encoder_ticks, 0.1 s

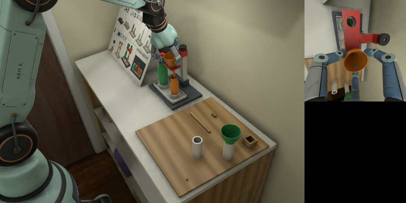R joints -13 15 95 -3 42 44, 538 126 202, 30 7 -95, 84 -50 23, 48, tips 0 -32 146, 29 16 146, -27 16 146. Torso joints 213. Base. Camera 115 -603 714, 31 70 -65, 87 -48 -11
1898,2218,3129,2013,2527,2548,48,0,-32,146,29,16,146,-27,16,146,213,0,0,2048

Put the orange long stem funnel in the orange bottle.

1898,2218,3129,2013,2525,2549,34,0,-29,146,26,15,145,-25,15,145,213,0,0,2048
